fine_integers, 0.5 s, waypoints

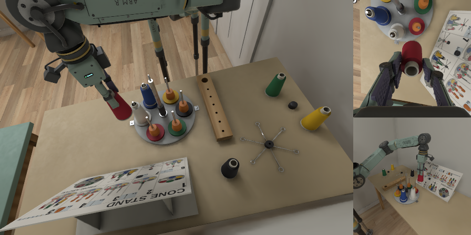R 651 -282 288, 0 0 -100, 96 26 0, 40. Base. Camera 973 -106 646, -50 -2 -87, 18 97 -13
65143,-28224,28793,19040,24907,-20,3966,0,0,0

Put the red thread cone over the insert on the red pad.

65805,-22160,25290,19093,24969,3,46,-19,0,0
